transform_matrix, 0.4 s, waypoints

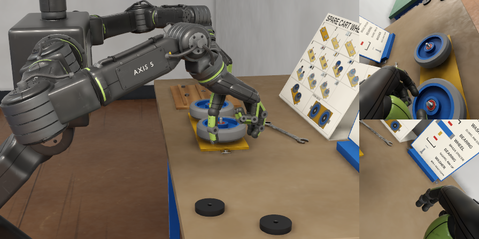R 400 -388 126, 0 0 -100, 94 33 0, 70, tips 15 4 124, 24 90 125, 6 89 125, -10 40 66, -21 39 60. L 427 109 80, 0 -2 -100, -38 92 -2, 12, tips 17 -28 107, 17 -66 108, 6 -44 74, -10 -40 66, -21 -39 60. Base. Camera 200 -1458 508, 8 95 -31, 100 -9 -2
right matrix: -0.334 0.943 0.002 0.400 0.943 0.334 -0.003 -0.388 -0.003 0.001 -1.000 0.126; gripper: 0.070; thumb: 0.015 0.004 0.124; index: 0.024 0.090 0.125; middle: 0.006 0.089 0.125; ring: -0.010 0.040 0.066; little: -0.021 0.039 0.060
left matrix: -0.924 -0.383 0.005 0.427 -0.383 0.923 -0.020 0.109 0.003 -0.021 -1.000 0.080; gripper: 0.012; thumb: 0.017 -0.028 0.107; index: 0.017 -0.066 0.108; middle: 0.006 -0.044 0.074; ring: -0.010 -0.040 0.066; little: -0.021 -0.039 0.060
base: 0.000 0.000 0.000

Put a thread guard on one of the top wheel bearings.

right matrix: -0.473 0.881 0.004 0.353 0.881 0.473 0.001 -0.438 -0.001 0.004 -1.000 0.085; gripper: 0.071; index: 0.024 0.089 0.125
left matrix: -0.907 -0.421 0.004 0.424 -0.421 0.907 -0.011 0.186 0.001 -0.012 -1.000 0.120; thumb: 0.017 -0.027 0.107
